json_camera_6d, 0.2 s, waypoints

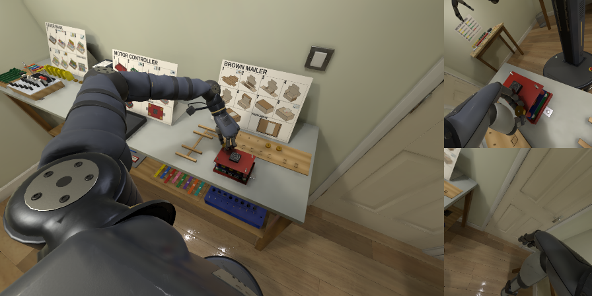R 545 276 152, 0 64 77, 62 -60 50, 96, tips 15 -12 123, 21 106 124, 4 106 125, -13 107 122, -28 104 102. L 12 -14 703, -1 61 79, -64 -61 47, 15, tips 15 -33 124, 24 -63 125, 5 -63 125, -11 -43 56, -22 -42 51. Base. Head 38 50. Camera 624, 0 -64 -77
{"right": {"position": [0.545, 0.276, 0.152], "rotation": [-0.784, -0.478, 0.395, 0.621, -0.605, 0.499], "gripper": 0.096, "thumb": [0.015, -0.012, 0.123], "index": [0.021, 0.106, 0.124], "middle": [0.004, 0.106, 0.125], "ring": [-0.013, 0.107, 0.122], "little": [-0.028, 0.104, 0.102]}, "left": {"position": [0.012, -0.014, 0.703], "rotation": [-0.770, 0.498, -0.399, -0.638, -0.612, 0.468], "gripper": 0.015, "thumb": [0.015, -0.033, 0.124], "index": [0.024, -0.063, 0.125], "middle": [0.005, -0.063, 0.125], "ring": [-0.011, -0.043, 0.056], "little": [-0.022, -0.042, 0.051]}, "base": [0.000, 0.000, 0.000], "head": [0.670, 0.880]}

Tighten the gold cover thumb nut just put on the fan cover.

{"right": {"position": [0.545, 0.276, 0.152], "rotation": [-0.784, -0.479, 0.394, 0.621, -0.604, 0.500], "gripper": 0.096, "thumb": [0.015, -0.012, 0.123], "index": [0.021, 0.106, 0.124], "middle": [0.004, 0.106, 0.125], "ring": [-0.013, 0.107, 0.122], "little": [-0.028, 0.104, 0.102]}, "left": {"position": [0.013, -0.014, 0.702], "rotation": [-0.976, 0.170, -0.138, -0.219, -0.773, 0.596], "gripper": 0.000, "thumb": [0.016, -0.061, 0.112], "index": [0.021, -0.048, 0.119], "middle": [0.005, -0.049, 0.118], "ring": [-0.011, -0.043, 0.056], "little": [-0.022, -0.041, 0.051]}, "base": [0.000, 0.000, 0.000], "head": [0.667, 0.880]}
